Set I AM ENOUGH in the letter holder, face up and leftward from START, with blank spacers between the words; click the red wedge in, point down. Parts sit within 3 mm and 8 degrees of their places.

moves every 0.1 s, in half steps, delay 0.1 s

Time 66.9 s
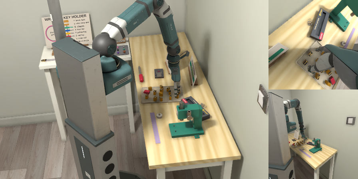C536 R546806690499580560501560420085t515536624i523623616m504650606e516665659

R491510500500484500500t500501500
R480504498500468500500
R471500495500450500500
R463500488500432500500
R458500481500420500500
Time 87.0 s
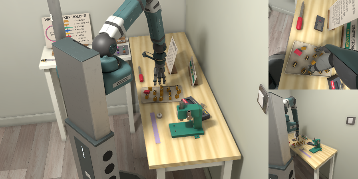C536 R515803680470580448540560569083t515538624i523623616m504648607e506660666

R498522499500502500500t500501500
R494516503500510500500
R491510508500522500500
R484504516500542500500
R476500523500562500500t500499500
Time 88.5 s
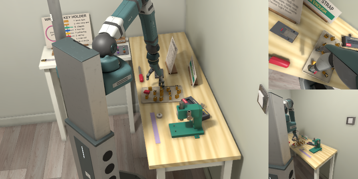C536 R506807701442580516577560478082t515538624i523623616m504648607e499664673

hold
R497496489500480500500t500501500
R496492479500464500500
R498484483500472500500
R499476493
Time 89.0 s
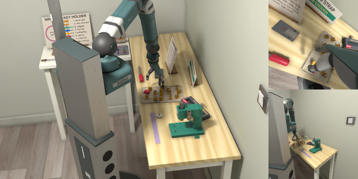C536 R506806698440580507579560490082t515538624i523623616m504648607e499662672

R496470500500504500500t500499500
R487470502500514500500
R473478508500530500500
R460492510500546500500
R452498512500556500500
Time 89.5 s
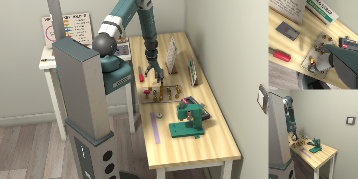C536 R502800699442580516577560479083t515538624i523623616m504648607e495656672

R453500510500556500500t500501500
R464500507500546500500
R477500503500532500500
R490500501500518500500
hold
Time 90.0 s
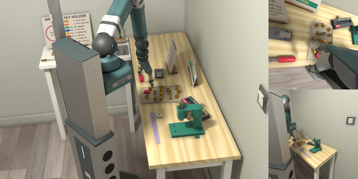C536 R493800702453580537563560451082t515538624i523623616m504648607e488655674

Rt500499500
hold
hold
R499506513500498500500
R498512524t500501500
R496518519
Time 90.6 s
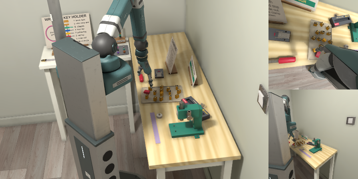C536 R493801704453580538563560451083t515538624i523623616m504648607e488656676

R498524508
R501524503
R500522500500498500500t500499500
R495516497500492500500
R490510490500482500500
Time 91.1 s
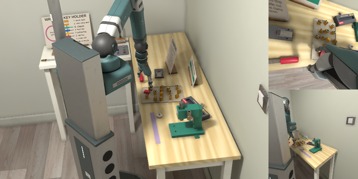C536 R492806706452580537563560451082t515538624i523623616m504648607e488662678

R488504481500464500500
R485500473500448500500
R486498464500432500500t500501500
R491498458500422500500
R497500452500418500500
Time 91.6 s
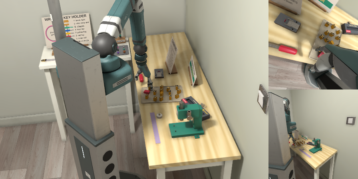C536 R488807698441580513578560483083t515538624i523623616m504648607e489661677

R503500454500416500500
R510500455500416500500t500499500
R516500456500418500500
R520500461500426500500
R519500470500436500500
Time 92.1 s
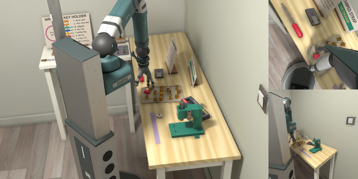C536 R491807685448580470569560540083t515538624i523623616m504648607e494660674

R515500481500456500500t500501500
R510500487500472500500
hold
R501500498499496502500
hold
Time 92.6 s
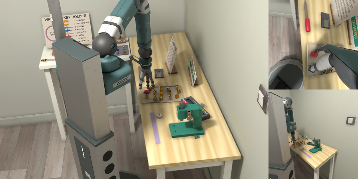C536 R494807680459580456554560559082t515538624i523623616m504648607e496660673

R500500500500500500500t500499500
hold
hold
R493498508500520500500
R487492515500534500500
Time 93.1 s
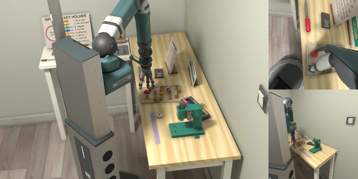C536 R494807681459580456555560558083t515538624i523623616m504648607e496660673

R489484512500526500500t500501500
R497476505
R502470497500498500500
R505470491500488500500
R509480484500470500500t500499500
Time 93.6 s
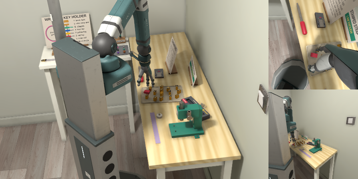C536 R492802682453580463562560550082t515538624i523623616m504648607e494655671

R513492477500450500500
R518498471500434500500
R525500473500426500500
R530500476500422500500t500501500
R532500479497422501500
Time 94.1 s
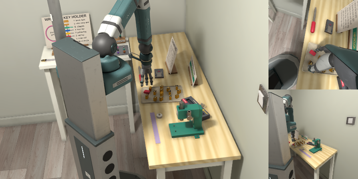C536 R498800676479580444529560575083t515537624i523623616m504648607e497653669

R533500486497424501500
R529500493500432500500
R522500498500450500500t500499500
R514500499500466500500
R507500499
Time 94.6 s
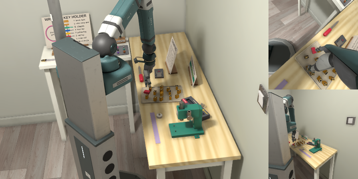C536 R507800673514580441481560578083t515538624i523623616m504648607e499654668

hold
R500500500500500500500t500501500
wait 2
Rm500505496
Rt500499500
Rm500504496
hold
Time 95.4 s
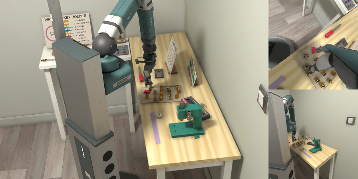C536 R507800673515580442480560577085t515538624i523623616m504653603e499654668

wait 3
Rt500499500
Rt499499500
Rt499498500
hold
hold
Ri500499501
hold
hold
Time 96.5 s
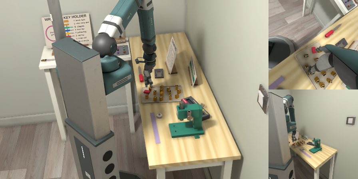C536 R507800673515580442480560577088t514535624i523623616m504653602e499654668

Rt500499500
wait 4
Rt500501500
hold
hold
R482506487500518500500
R465514476500534500500
R471524479500528500500
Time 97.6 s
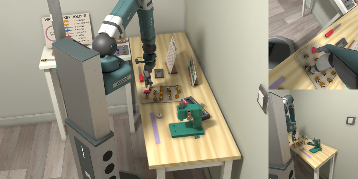C536 R504801671510580440487560579087t514535624i523621617m504653602e498655668

R487530490
R498532496
R500530500
R501520498
R504510498
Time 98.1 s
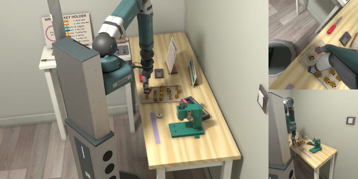C536 R501808669505580440493560579087t514535624i523621617m504653602e500661671

R505504498
R505502498
R502500497
R498500495
R496500491
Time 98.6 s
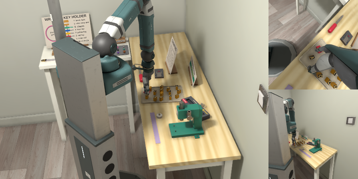C536 R502809668505580440493560579087t514535624i523621617m504653602e501662671

R495500488
R494498485
R494498485
R495500488
R497500494
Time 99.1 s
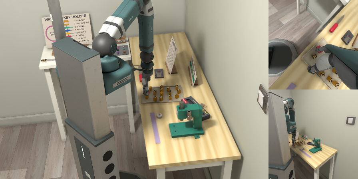C536 R501809665505580440493560579087t514535624i523621617m504653602e501661670

R497500498500506500500
R493500501500512500500
R487500499500522500500
R481500501500534500500
R472500505500548500500
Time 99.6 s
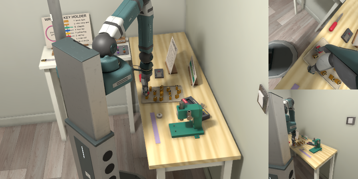C536 R498809665498580440503560580087t514535624i523621617m504653602e501661671

R466500508500560500500
R461500517500574500500
R459500523500582500500
R460500530500588500500
R465500538500592500500
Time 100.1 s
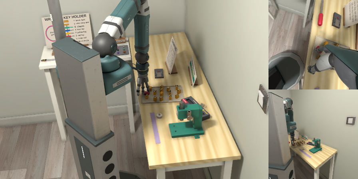C536 R488809669463580452549560563087t514535624i523621617m504653602e495661674

R473500544500594500500
R480500548500594500500
R488500550500594500500
R495500553500594500500
R504500553501592498500
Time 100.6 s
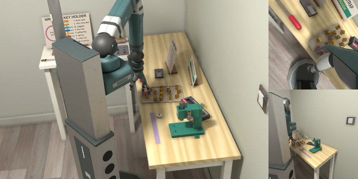C536 R481809683440580496580560505087t514535624i523621617m504653602e488662678

R514500552501592498500
R521500549500592500500
R526500543500588500500
R530498536500580500500
R531498527500570500500
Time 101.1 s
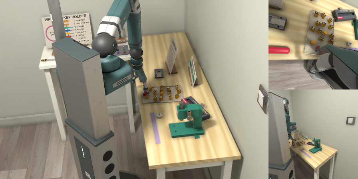C536 R486809697456580541558560445087t514535624i523621617m504653602e486662679

R527500518500556500500
R523500513503542499500
R515500506501528498500
R510500503500518500500
hold
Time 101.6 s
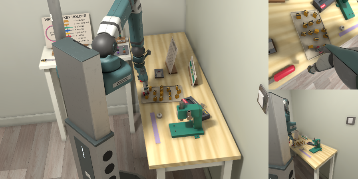C536 R493809702476580555532560427087t514535624i523621617m504654602e487663679

hold
hold
R489498496500480500500
R482492492500466500500
R486480492500474500500
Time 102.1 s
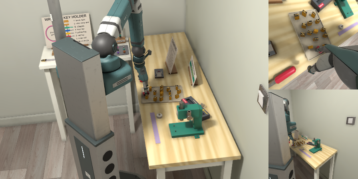C536 R492809701472580553537560429087t514535624i523621617m504653602e486662679

R495470497500490500500
R498466499
R500466500
R500478500
hold
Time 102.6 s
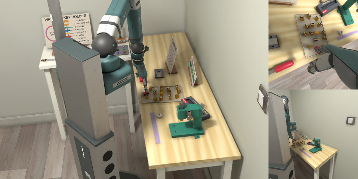C536 R490801701468580551542560432087t514535624i523621617m504653602e485655676

hold
hold
R504500498499494502500t501474500i492474508m499450524
R506498497497488501500m500404508
R512500495494476503500t501479500m502400464
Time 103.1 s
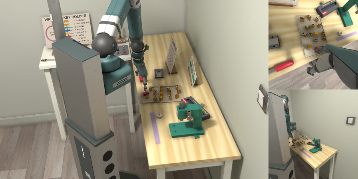C536 R491801700466580549545560433069t515518625i517601624m503603625e486655675

R518502492493464505500t500493499i498483501m503440449
R525504489494452506500t500499500i500486501
R529504485496440507500t500489500i500488500
R530504483499430506500i500489500m500500498
R530504483502424505500i500489500
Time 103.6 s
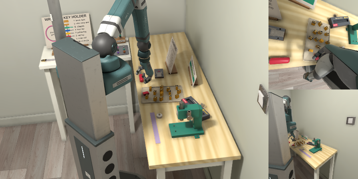C536 R496801696444580524568560457044t515503625i515580626m506543574e493657673

R530506483508422502500i500488500
R529508482514420496500t500507500i500496499m500500499
R527510481517420491500t500503500i500495500m501500500
R523512479520420486500t500510500m500500501
R522516478522420478500t500509499m500500501
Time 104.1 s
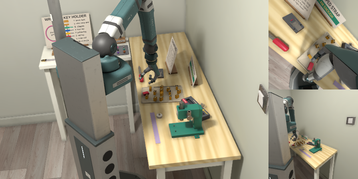C536 R503804690443582491580557519036t515506625i515569626m507543574e500658670

R519518479523420472500t500509500
R517520478522422464500t500511500
R515520478522426457500t500512500
R513520477520432452500t500504499i500496499
R512518479519440451500t501512497i502486496m500500497
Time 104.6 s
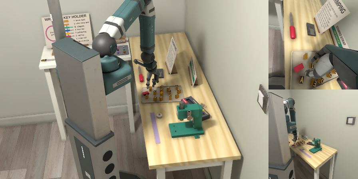C536 R509810684486597482559523578019t515521624i515568626m506543575e504664670

R510512483514452455500t500503499i500498499m500500499
R506508485513464461500t500510498i500494498m500500498
R503510490509476473500t499499501i498509502m500500502
R501514494505486482500t500501501i500501501m500500501
R501510498t499497502i499507502
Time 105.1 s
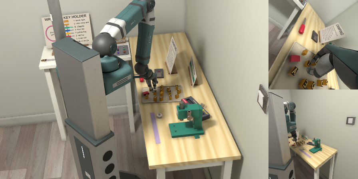C536 R512813681520598492536501593012t515527624i515564625m506543574e506674672

R501504498t500498501
R502500501500500500500
R500500500
hold
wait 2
R504506509
